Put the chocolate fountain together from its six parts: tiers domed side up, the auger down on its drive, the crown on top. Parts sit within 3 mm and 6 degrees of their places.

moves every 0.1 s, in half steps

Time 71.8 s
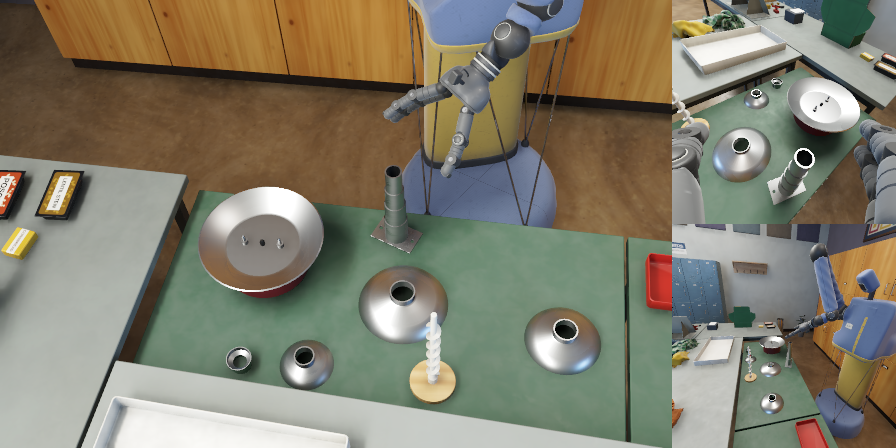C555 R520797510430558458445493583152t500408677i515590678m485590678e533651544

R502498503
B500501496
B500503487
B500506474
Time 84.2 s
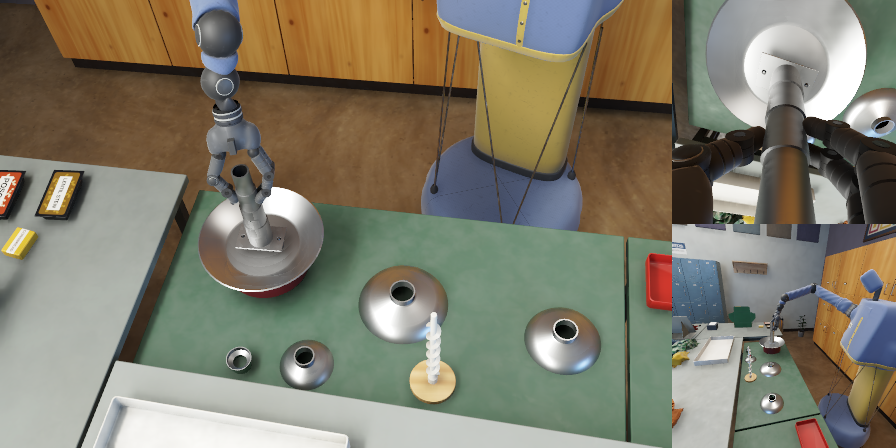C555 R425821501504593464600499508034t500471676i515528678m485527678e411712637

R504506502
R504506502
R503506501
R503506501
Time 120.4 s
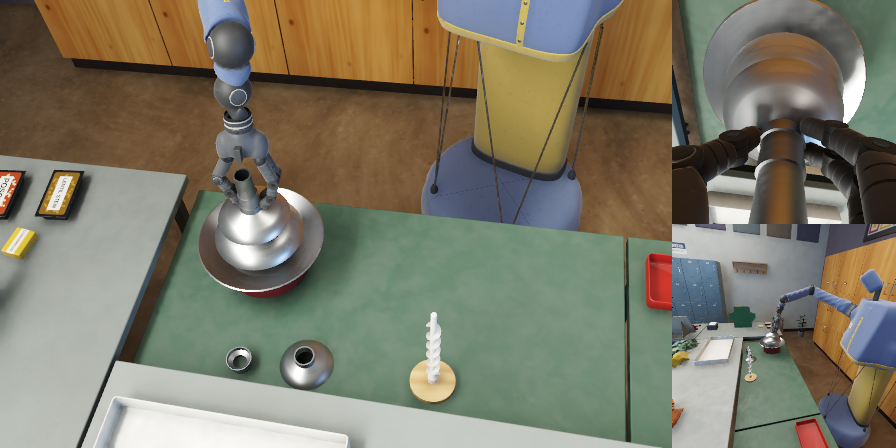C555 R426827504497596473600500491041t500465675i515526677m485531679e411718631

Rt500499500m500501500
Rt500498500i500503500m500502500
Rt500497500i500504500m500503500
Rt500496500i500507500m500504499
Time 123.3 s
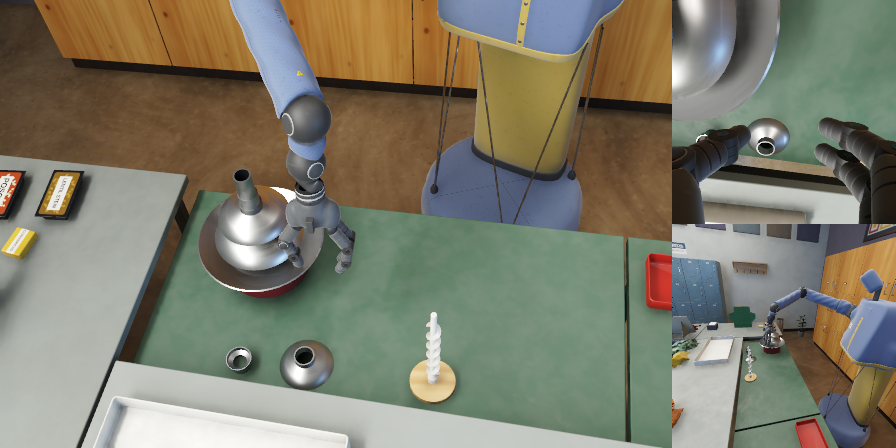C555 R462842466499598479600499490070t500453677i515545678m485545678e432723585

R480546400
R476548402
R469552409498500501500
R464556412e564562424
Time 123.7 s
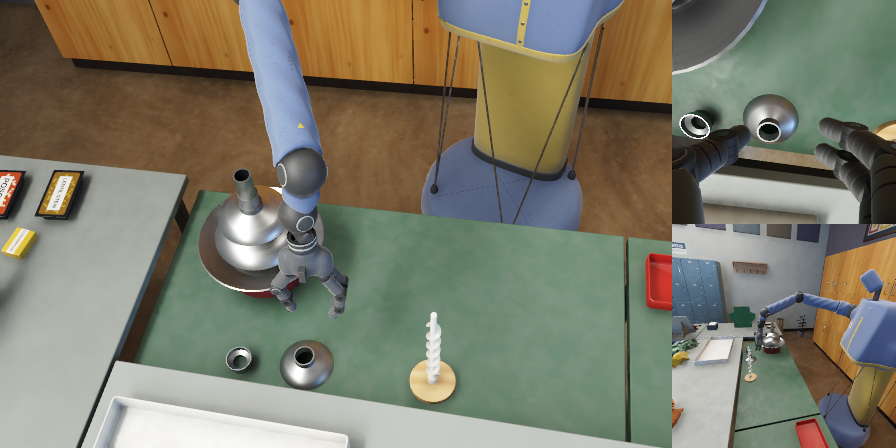C555 R457853445499598480600499490070t500453677i515545678m485545678e444733568

R463562422498502501500
R465562434499502503500
R473554455
R485542474
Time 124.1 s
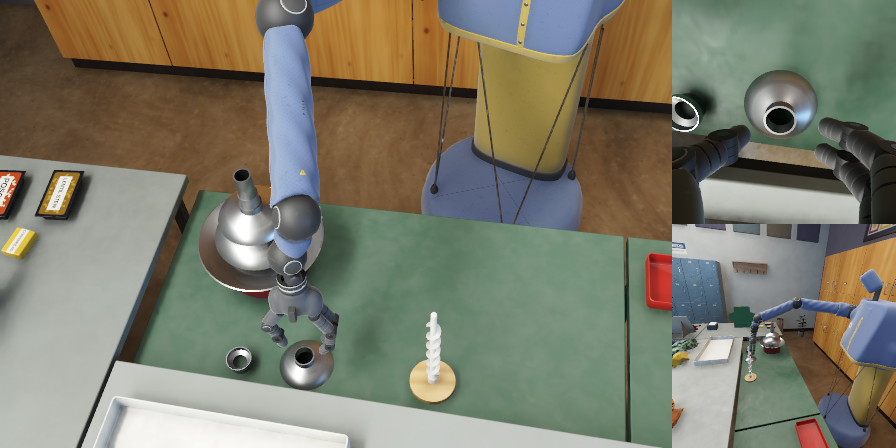C555 R451866433499598481599499490070t500453677i515545678m485545678e457746555

R490526492
R497510499498500501500
hold
hold
hold
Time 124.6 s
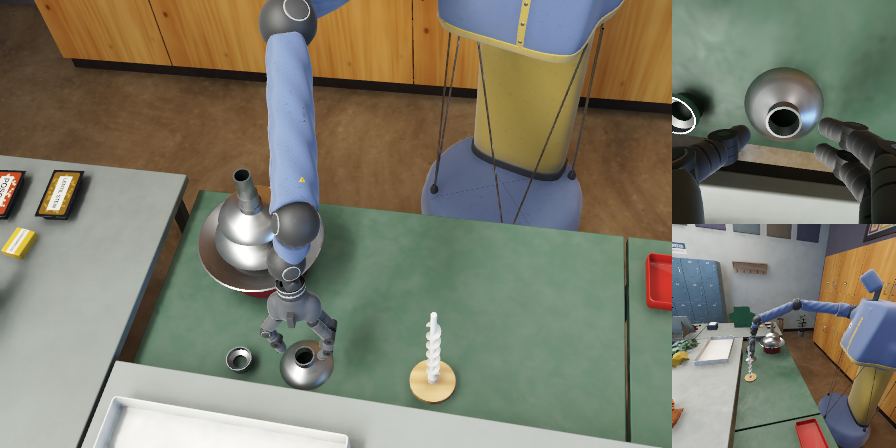C555 R450869432498598480599499490070t500453677i515545678m485545678e459749554

hold
R501498502
R499498503
hold
R501496502
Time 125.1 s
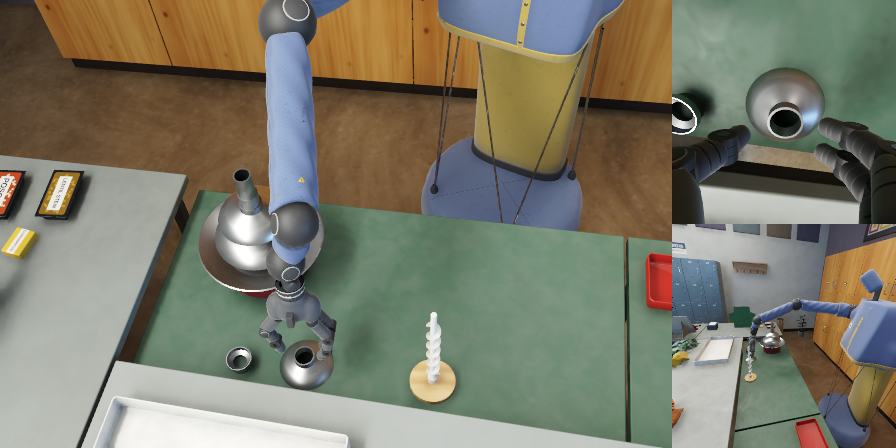C555 R449869432498598480599499490070t500453677i515545678m485545678e458750554

hold
R503496501
R503506501t500502500i500499500m500498500
R502524499t500508499i500494500m500494499
R502536499501500502500t500505500i500495500m500495500
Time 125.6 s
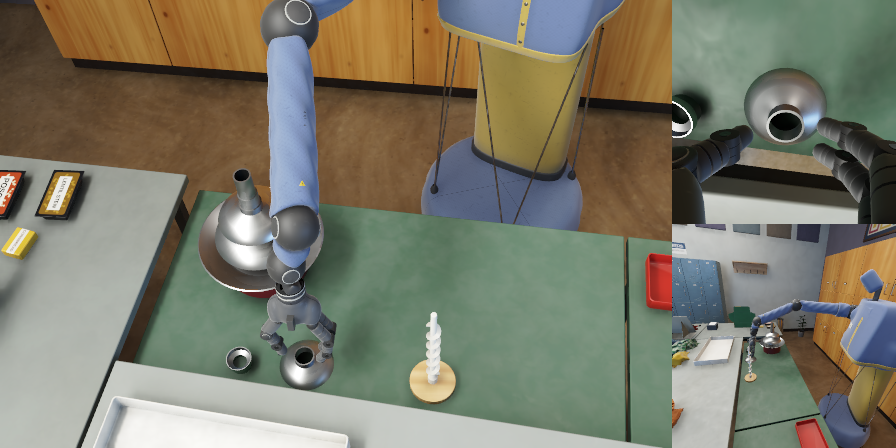C555 R449873432498598480599500490062t500458676i515543678m485542678e459751554

R503538501t500502500i500499500m500498500
R503526501t500508499i500494499m500493499
R504512502t500500501i500499500m500499500
Rt500499500
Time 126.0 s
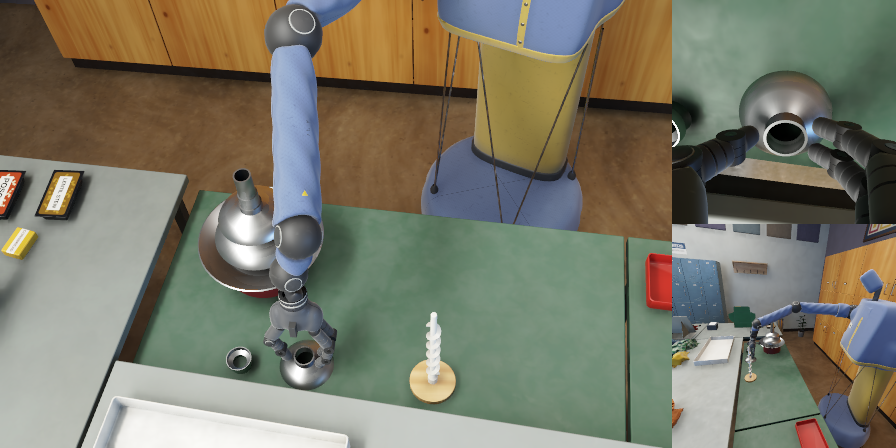C555 R449878431498598481599500490055t500461676i515539677m485538678e461756552

hold
Rt500505500i500496500m500496500
Rt500505500
Rt500505500m500495500
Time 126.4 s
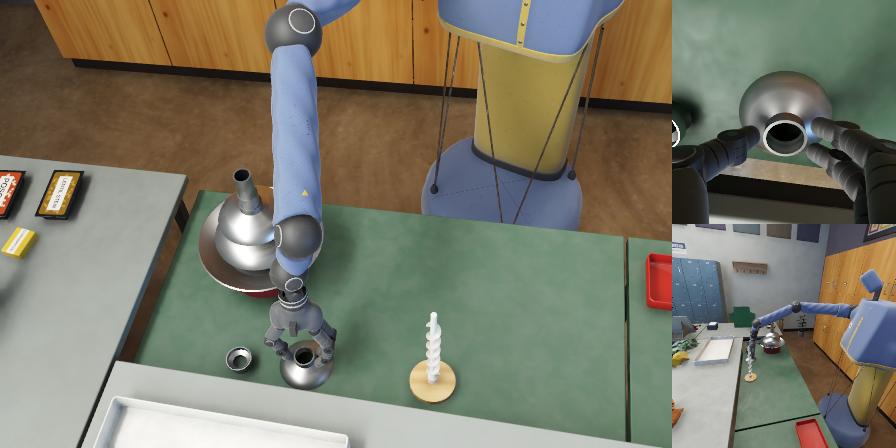C555 R449878432498598481599500490050t500464676i515537678m485536678e460756552

Rt500505500i500496500m500495500
Rt500505500i500496500m500495500
Rt500505500i500496500m500496500
Rt500505500i500496500m500496500
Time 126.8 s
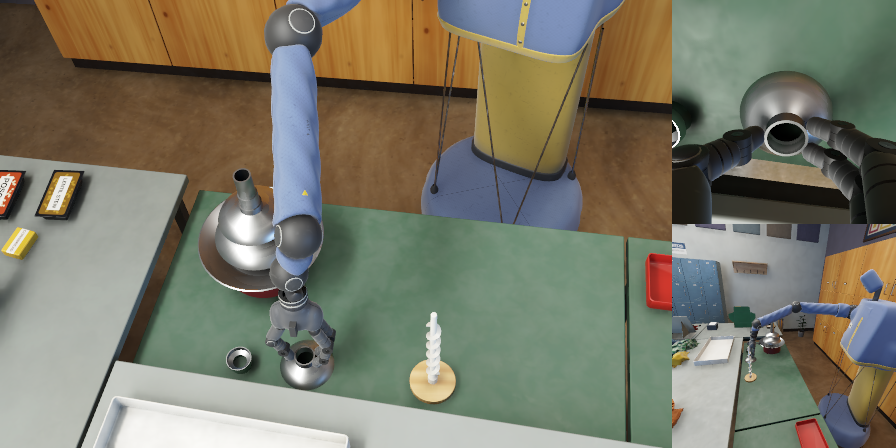C555 R449878432498598481599500490040t500469677i515532678m485531678e460756552

Rt500500501i500496500m500496500
Rt500501500i500501500m500500501
Rt500511497i500494499m500493498
Rt500523492i500486496m500485495
Rt500529488i500478493m500477492
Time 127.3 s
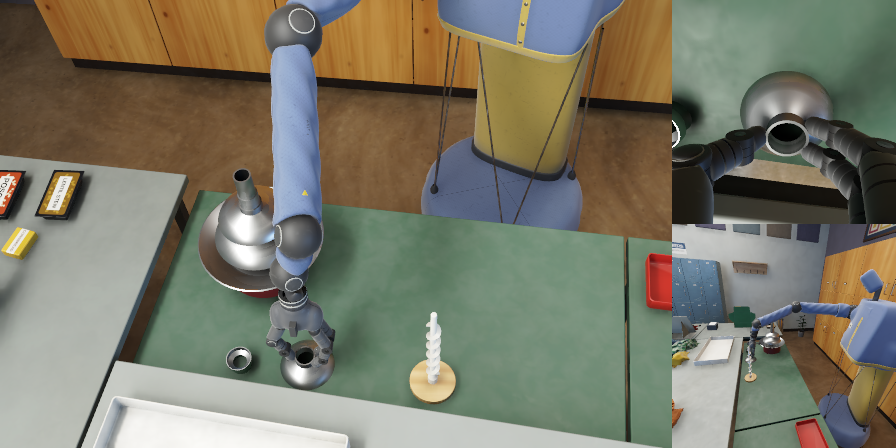C555 R449878432498598481599500490036t500472676i515531678m485530678e460756552

hold
Rt500528488i500478493m500476492
Rt500527489
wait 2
R502482503
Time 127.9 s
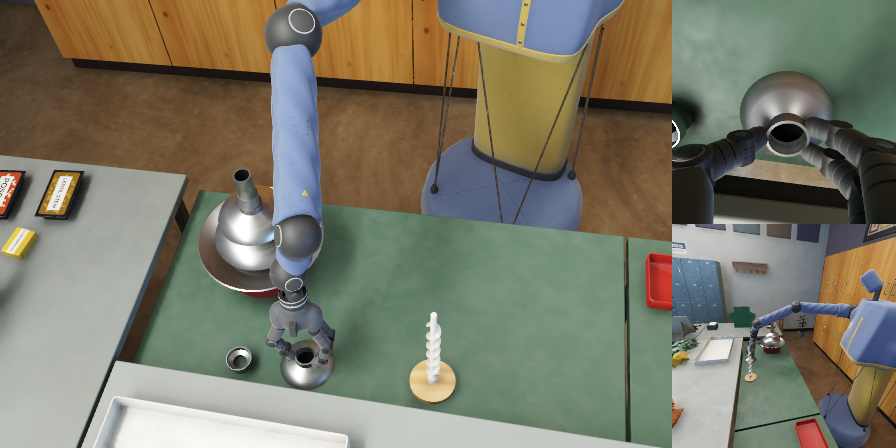C555 R449878432498598481599500490035t500473676i515530677m485529678e460756552

R501464506
R497440514498500501500e482462513
R496422524498502501500e472450524
R492402533497502499500e460436538
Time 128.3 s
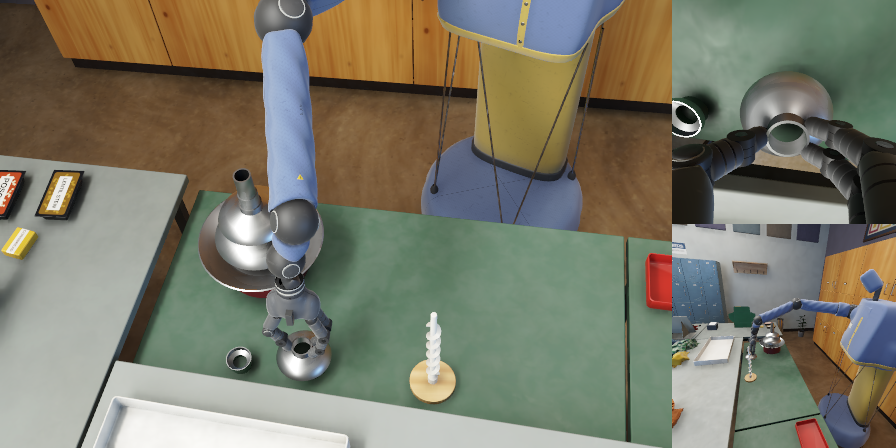C555 R448867434497598479599501489035t500473676i515530677m485529678e455747557

R491398540497502499500
R489394544497504499500
R492394545497504499500
R490396546497504499500e465438551
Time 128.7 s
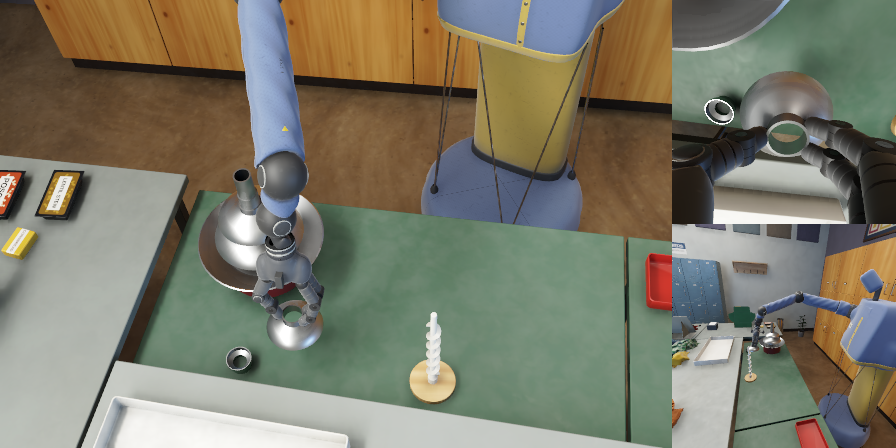C555 R446846443496597476599500487035t500473676i515530677m485529678e444732569

R490394550498504501500
R490396553498504501500
R489396556497504499500
R487398557497504499500e470448562
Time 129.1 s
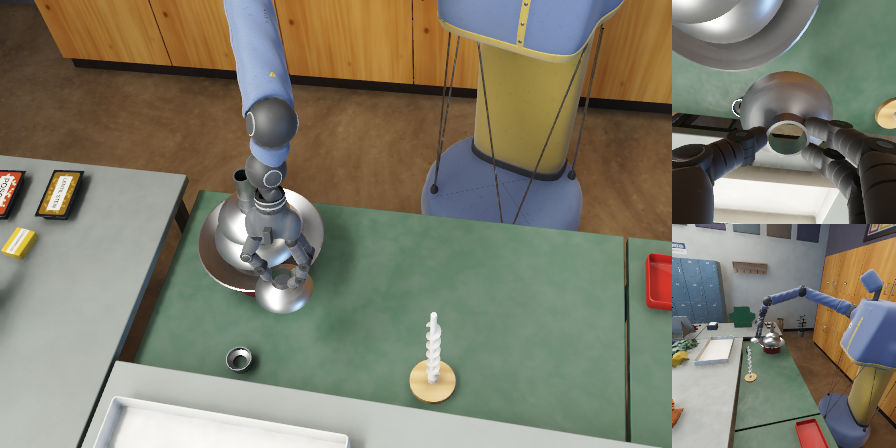C555 R443824454495596474599501484035t500473676i515530677m485529678e436718583

R487402557497504499500e474448562
R490402557497504499500e475452564
R491404559496506500500e477456563
R487404564
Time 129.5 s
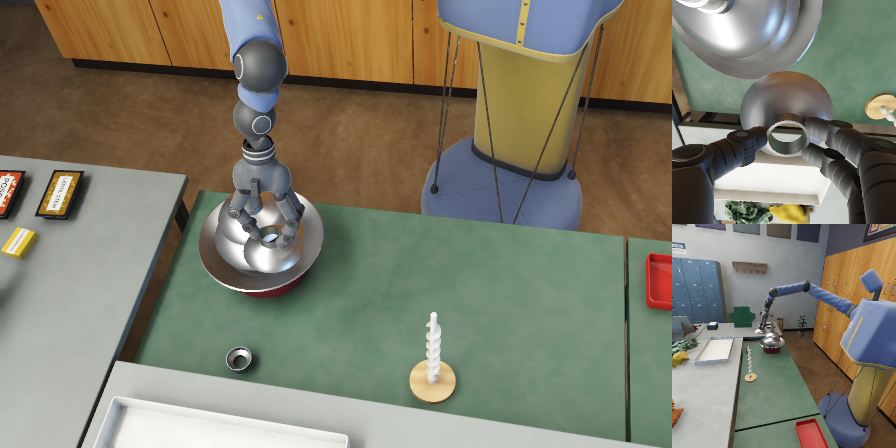C555 R440804466494595470598500480035t500473676i515530677m485529678e430706598

R485408568498504501500
R479416573498504501500
R473430579498504501500
R464454587498504501500e467488590
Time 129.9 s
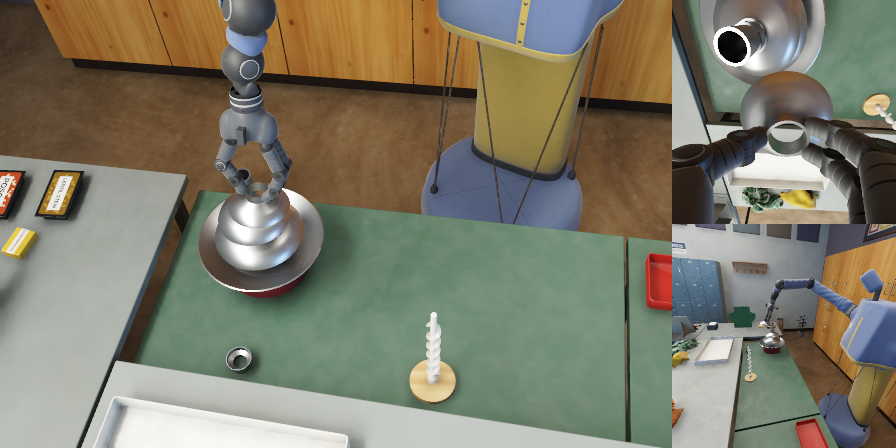C555 R435787482492594468597501477035t500473676i515530677m485529678e424699616

R460480589497504499500e464502592
R460510585e461520586
R465532574498502501500e463532571
R476542549e474532546
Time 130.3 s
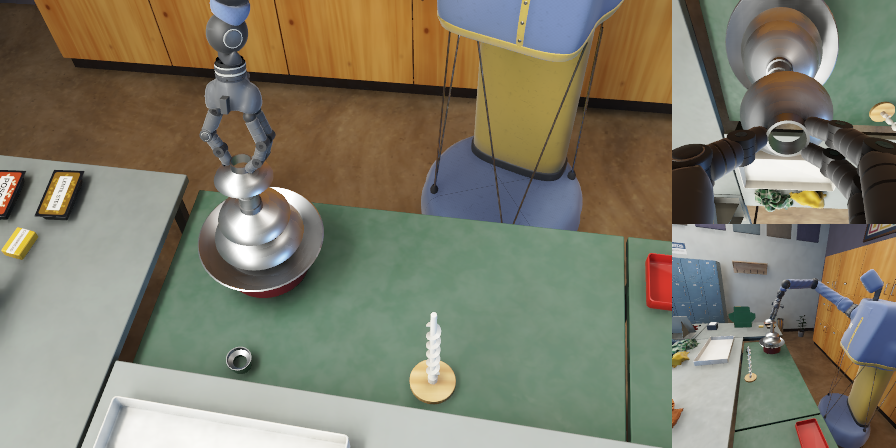C555 R427788499491594466597500475035t500473676i515530677m485529678e416701634

R489538525
R499526510
R502510503
R504500502
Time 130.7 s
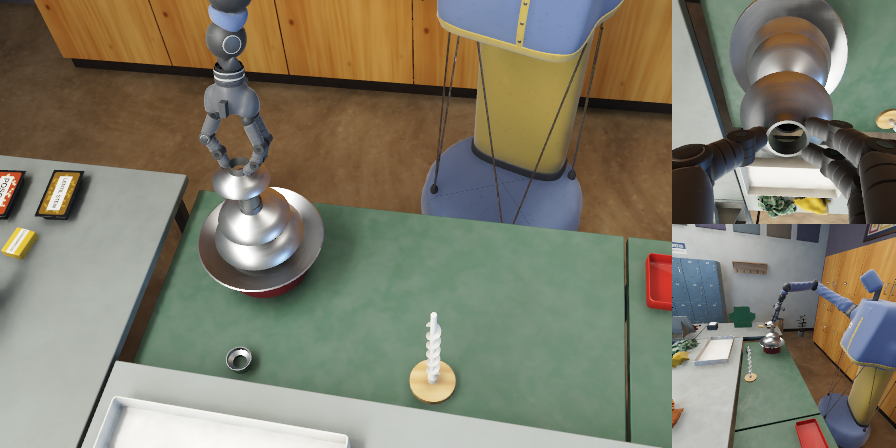C555 R425795502491594466597500475035t500473676i515530677m485529678e414704638

hold
hold
hold
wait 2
R504496500
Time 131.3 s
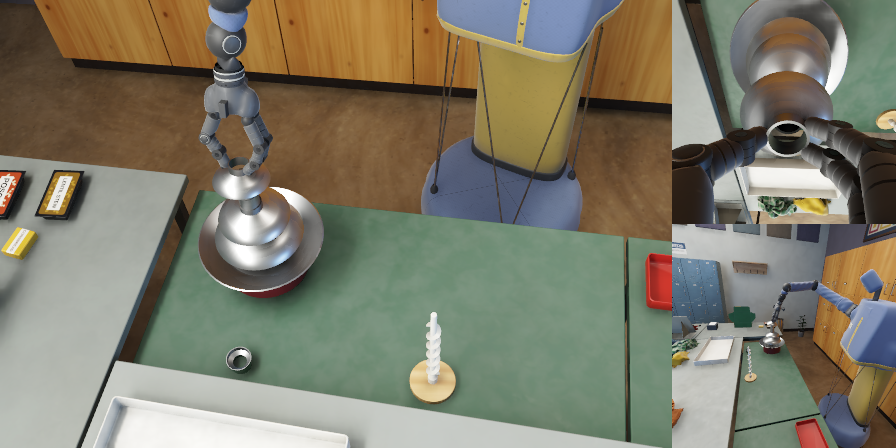C555 R425795503491594466597500475035t500473676i515530677m485529678e414704638

hold
R504496500
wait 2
R505498501
R504502502501500497500
R503506501
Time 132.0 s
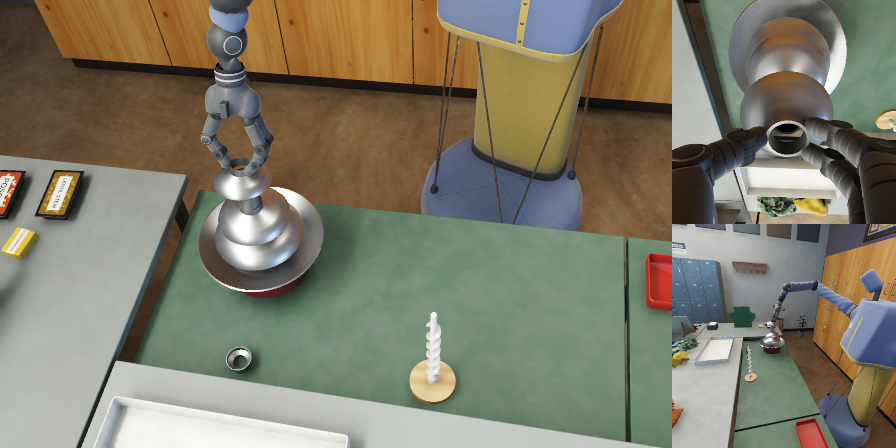C555 R425795502492594466597500475035t500473676i515530677m485529678e414705637

R503508501502500496500
R503506501
R503504501
R503502501
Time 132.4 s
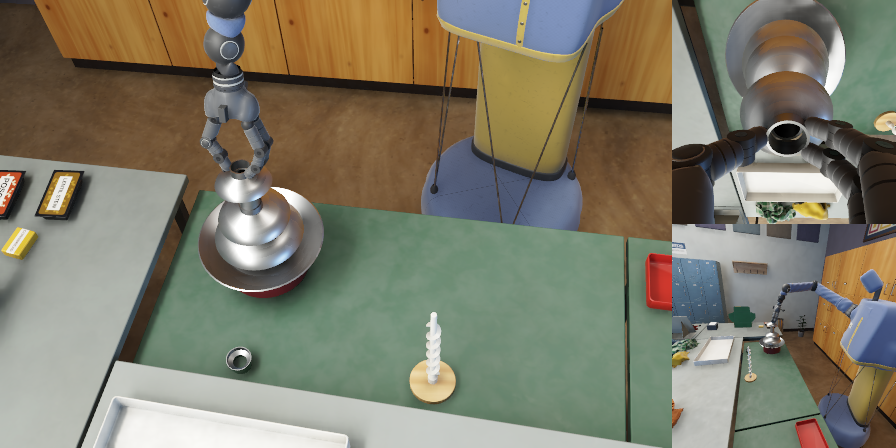C555 R425798502493594468597498475035t500473676i515530677m485529678e414706637

R502500496
R501500495502500499500
R501502495508500498500
R502504496516500495500
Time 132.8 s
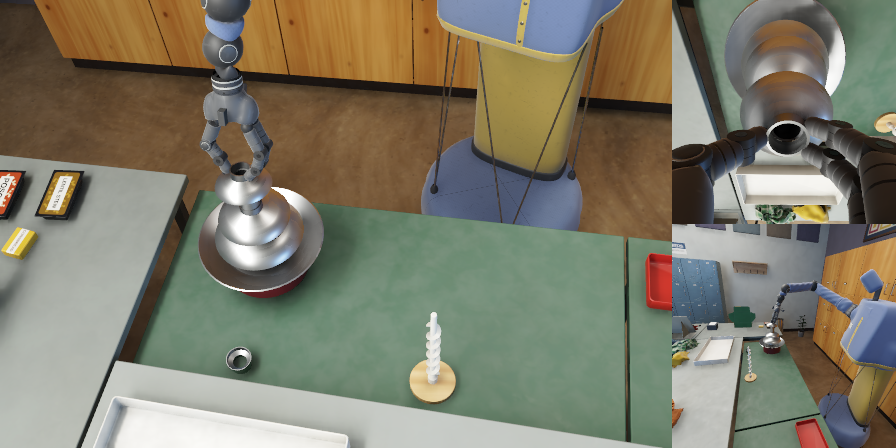C555 R425799502494595470597498475035t500473676i515530677m485529678e414706634

R502506496522500494500
R504508495520500495500
R503508498
R503508501503502501500
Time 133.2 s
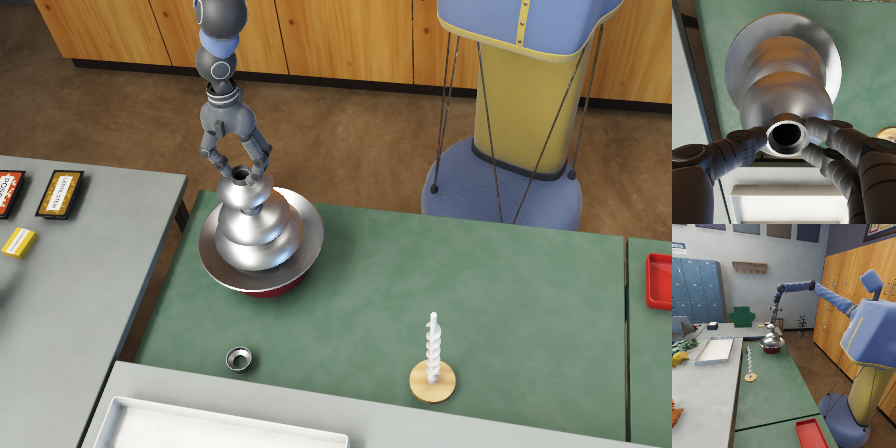C555 R425801501498598482597498475035t500473676i515530677m485529678e418704625

R502506503e502500492
R503506501e500502493
R504506500
R505510501
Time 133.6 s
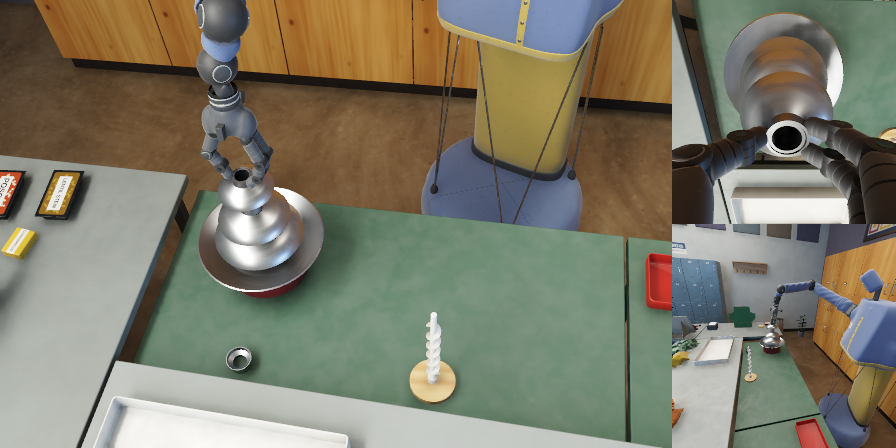C555 R425803501497598482597498474035t500473676i515530677m485529678e418704624

R503508501
R503508501
R503508501
R504508502
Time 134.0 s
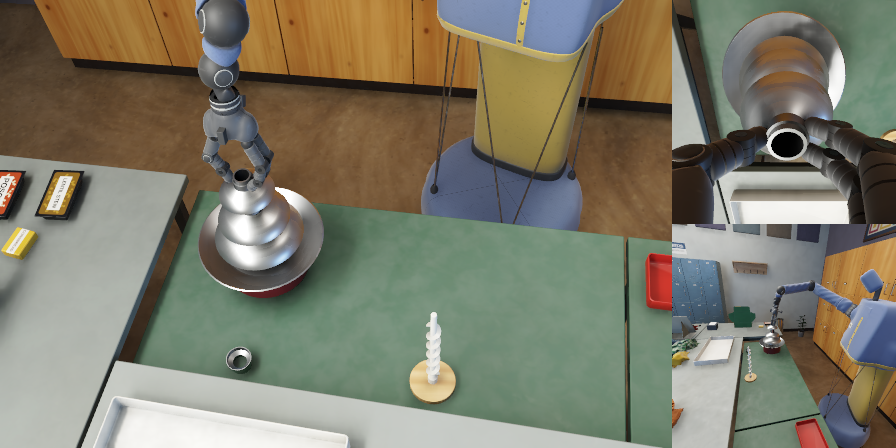C555 R425806501497598482597498474035t500473676i515530677m485529678e417706624

R504508502
R503508501
R503508501t500526490i500478493m500475491
R503508501
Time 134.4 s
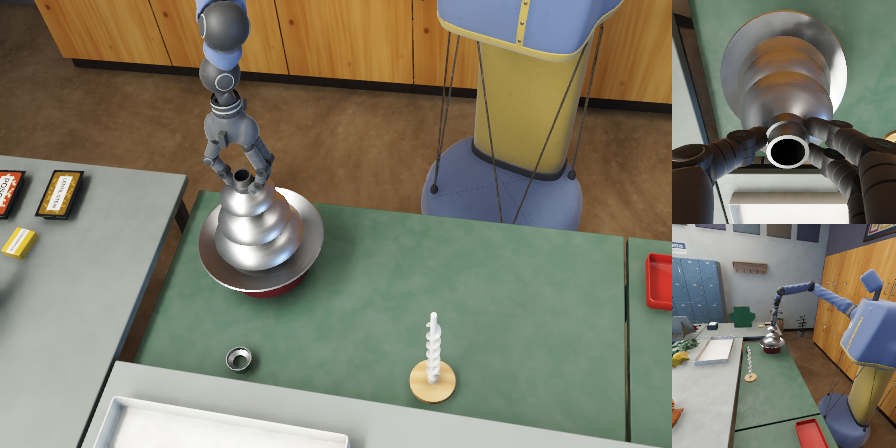C555 R425808501497598482597498474035t500473676i515530677m485529678e417707624

R503508501
R503508501
R503506501
R503506501
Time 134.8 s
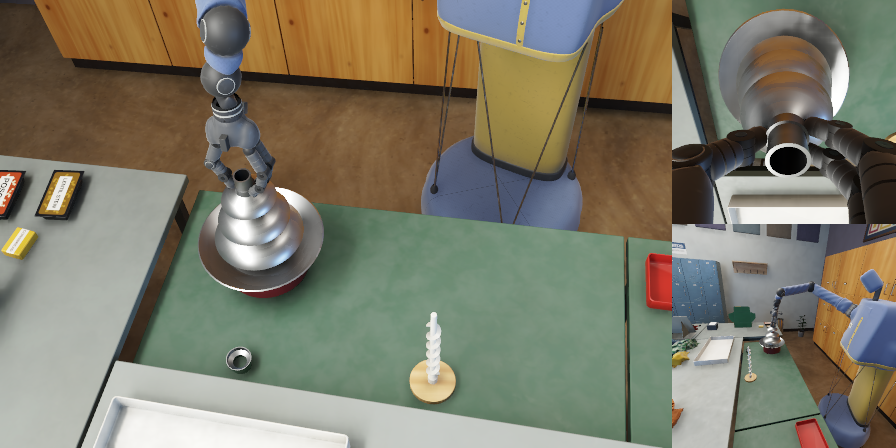C555 R425811501497598482597498474035t500472676i515530677m485529678e416709623

R503508501
R504508502
R504504502
hold
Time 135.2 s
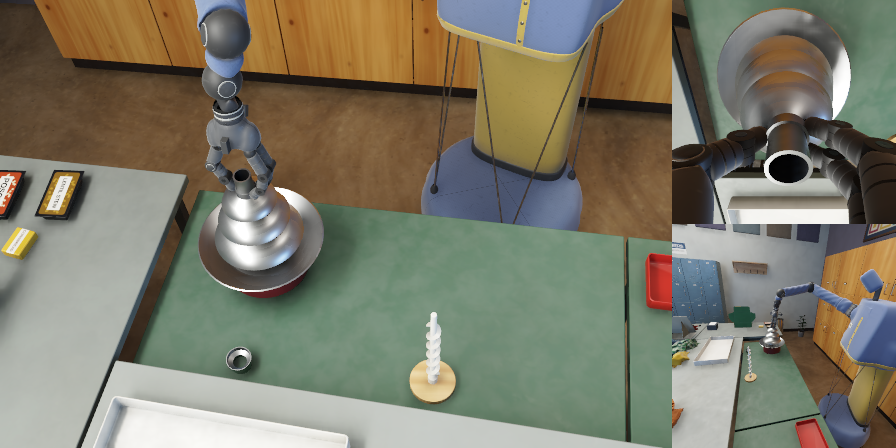C555 R425813501497598482597498474035t500472676i515530677m485529678e416710623

hold
Rt500514496i500489497m500487496
Rt500499500i500499500m500499500
Rt500499500i500501500m500501500
Rt500498500i500503500m500503500
Rt500497500i500504500m500504500
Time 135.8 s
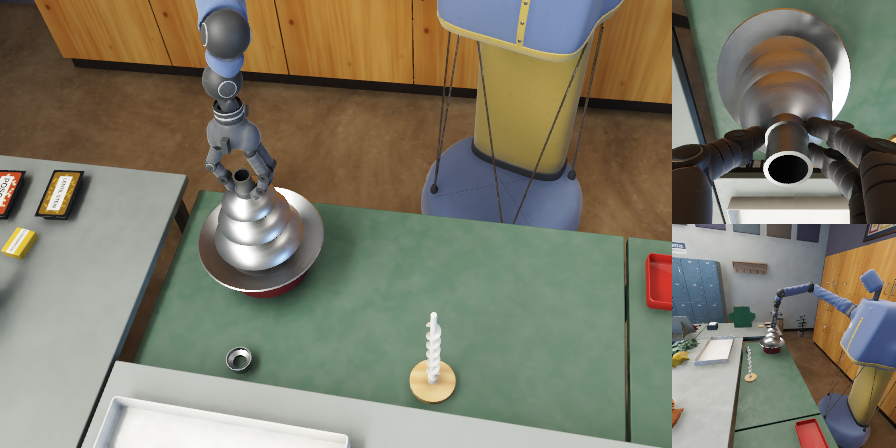C555 R425813501497598482597498474040t500470676i515532678m485531678e416710623

Rt500491500i500508500m500508500
Rt500490500i500508500
Ri500504500
hold
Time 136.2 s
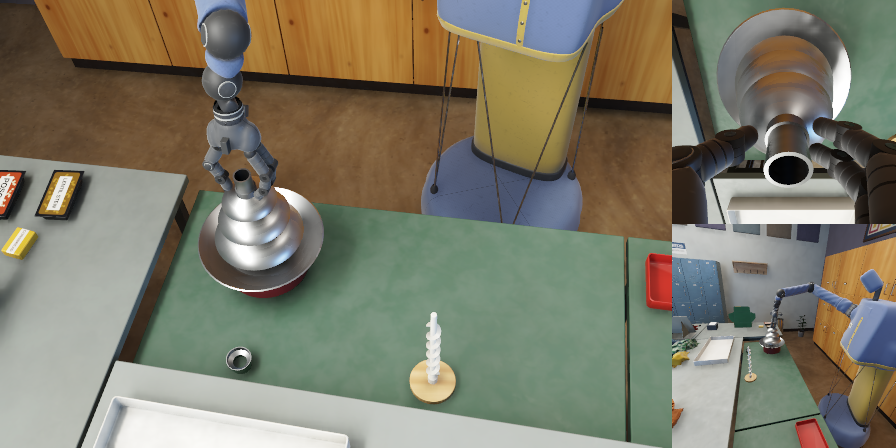C555 R425813501497598482597498474057t500460676i515540678m485539678e416710623

hold
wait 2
R504484502
R504468507
R506444506e509474504
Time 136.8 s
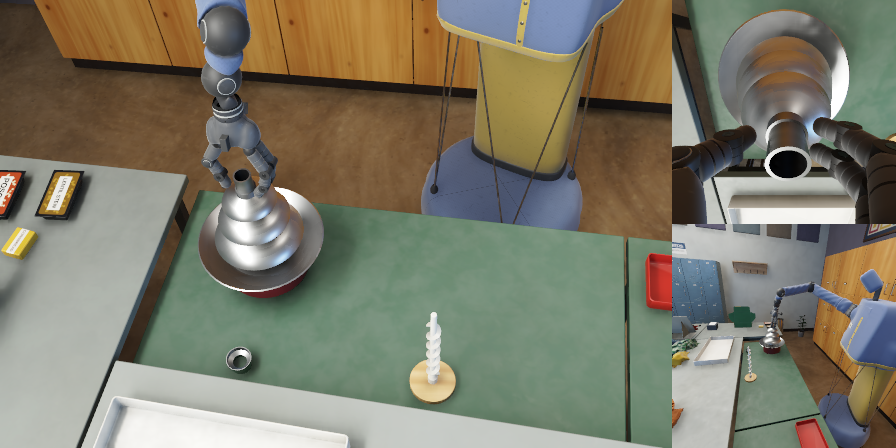C555 R425810502497598482597498474058t500459676i515540678m485539678e416709624

R509426499e514464501
R513418478e522466482
R516420457499502498500t500504500i500497500m500496500e527472460
R530438438500504496500t500512500i500489500m500488500e533478443
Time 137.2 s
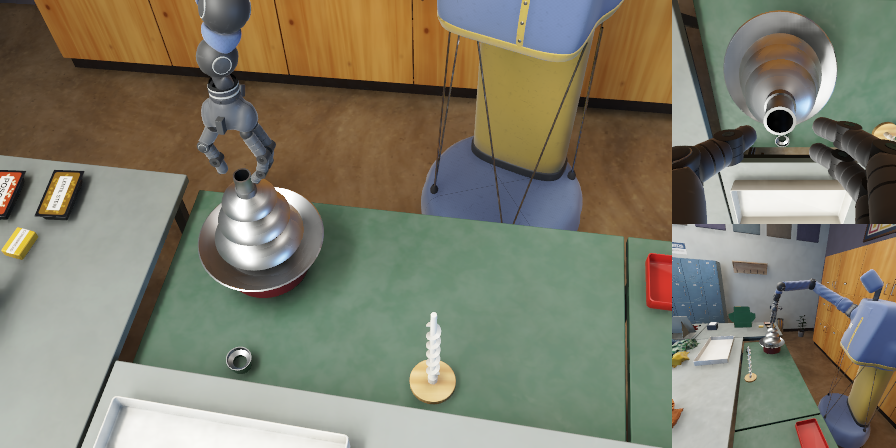C555 R427795498498598481596497474057t500460676i515539678m485539678e421701622

R545452427498504497500i500489500m500489500e535484434
R561468424498504497500t500503499i500498500m500497499e535494430
R572474426497504495500t500512497i500491498m500490498e535498430
R577484430495504496500t500502500i500499500m500498500e534502436
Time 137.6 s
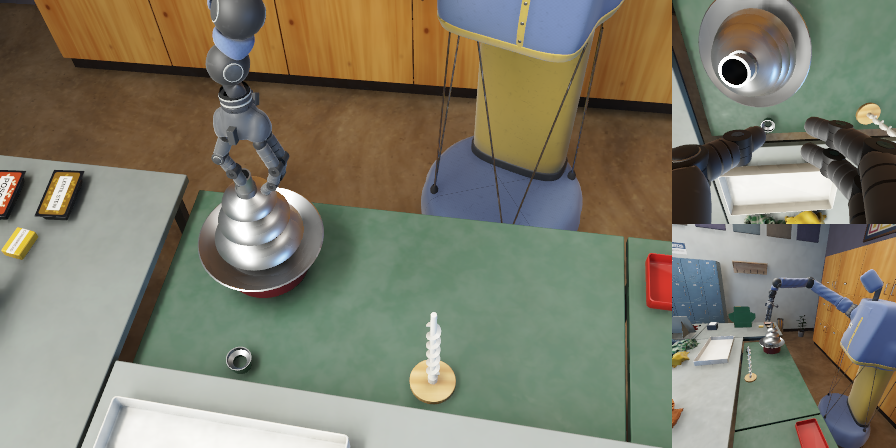C555 R438787482501598480595493471036t500471675i515530677m485528677e429697608

R582488430495504496500t500510498i500492499m500492499e534506436
R584492431495506496500t500496502i500501501m500502501e534510436
R585494432494506494500i500501501e535512437
R586498434496504493500m500504501e536516439
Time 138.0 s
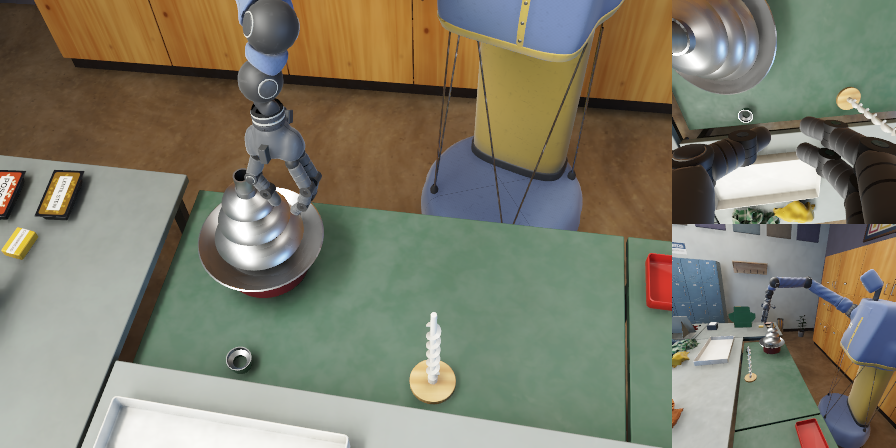C555 R455786466503597477594489467031t500473676i515527677m485525678e437698594

R585498435496504493500e537516438
R585498435494506494500e538516440
R587500436494506494500
R587502436496504493500
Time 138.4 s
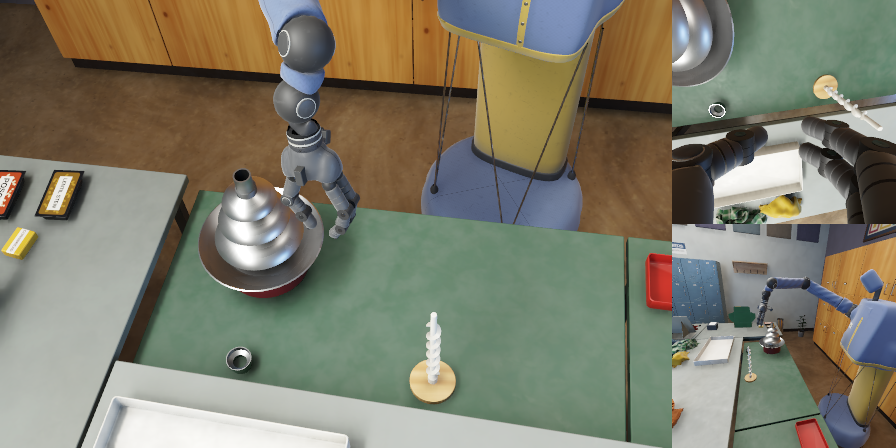C555 R473786452507596475592484464034t500471677i515527678m485527678e446700581

R586502434496504493500
R586506434497506495500e552520439
R586510434495506496500e555520439
R586512434495504496500e556526441
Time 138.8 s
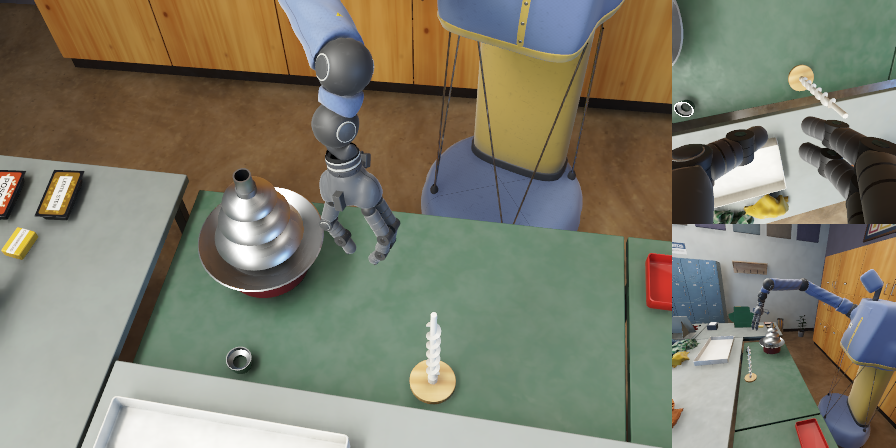C555 R491788438510596473590479461034t500471677i515527678m485527678e457703568

R584518438496504493500e556532441
R581526437496504493500
R578534439495504496500
R571544443496504498500
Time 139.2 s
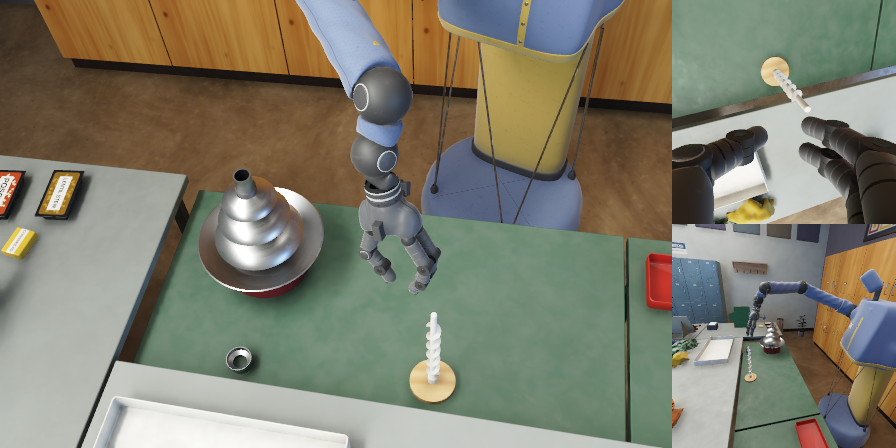C555 R508794424513595470588475459034t500471677i515527678m485527678e470709556

R560548452496504498500
R540546469
R524538486
R511522496499500498500
